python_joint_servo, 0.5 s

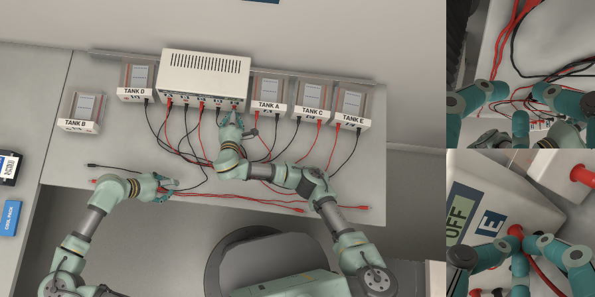R joints 56 2 -71 84 28 -119 -59, 659 -10 76, 86 -30 -42, -39 14 -91, 4, tips 0 -9 147, 8 5 147, -9 5 147. L joints 90 67 -102 103 143 -68 -109, 454 256 87, 2 -64 -76, 86 40 -32, 26, tips 0 21 146, 18 -10 147, -18 -10 147. Torso joints 306. Base. Camera 250 121 1242, 24 -5 -97, -22 -97 0
right.servo_j([0.986, 0.028, -1.235, 1.467, 0.494, -2.080, -1.029])
right.gripper.move(0.004)
right.move_thumb(0.000, -0.009, 0.147)
right.move_index(0.008, 0.005, 0.147)
right.move_middle(-0.009, 0.005, 0.147)
left.servo_j([1.575, 1.167, -1.776, 1.791, 2.498, -1.183, -1.901])
left.gripper.move(0.026)
left.move_thumb(0.000, 0.021, 0.146)
left.move_index(0.018, -0.010, 0.147)
left.move_middle(-0.018, -0.010, 0.147)
torso.move(0.306)
base.move(0.000, 0.000, 0.000)

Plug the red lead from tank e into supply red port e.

right.servo_j([0.964, 0.022, -1.205, 1.522, 0.507, -2.142, -1.029])
right.gripper.move(0.029)
right.move_thumb(0.000, -0.020, 0.147)
right.move_index(0.019, 0.010, 0.146)
right.move_middle(-0.022, 0.011, 0.146)
left.servo_j([1.578, 1.172, -1.775, 1.802, 2.487, -1.181, -1.903])
left.move_middle(-0.018, -0.010, 0.146)
base.move(0.001, 0.000, -0.001)
